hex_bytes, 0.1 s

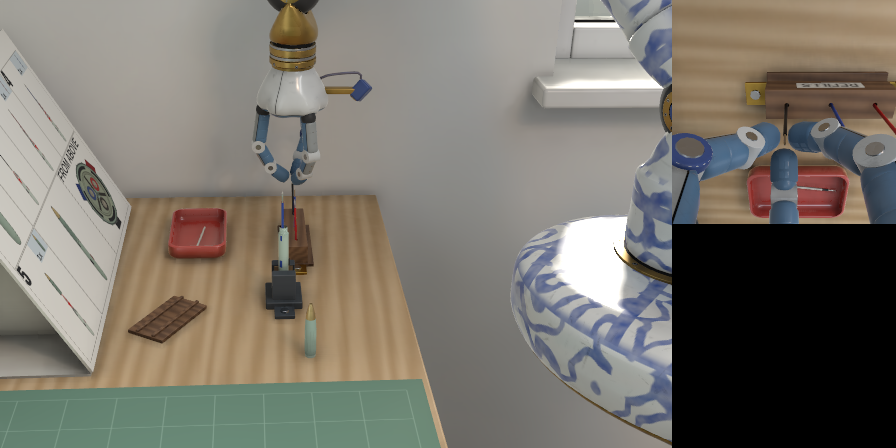R -47 525 1251, 0 100 0, -43 0 -90, 8, tips 0 -12 145, 10 6 145, -10 6 145. Camera 616, 1 43 90, 100 -2 0

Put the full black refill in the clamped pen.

8007FF835800800800F5A800800800800800800800800800
